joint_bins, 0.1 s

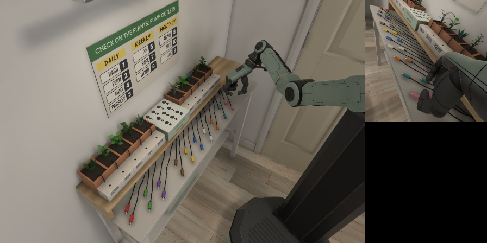R joints 113 43 53 39 -101 -75, -36 -595 91, 10 18 -98, 88 -47 0, 13, tips 22 33 129, 23 79 131, 8 52 90, -13 48 80. Torso joints 650. Base. Camera 733 48 884, -39 -57 -72, -83 56 0

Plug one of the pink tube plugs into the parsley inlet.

128 128 128 128 128 128 29 128 128 128 128 128 128 128 128 128 128 128 128 120 128 128 128
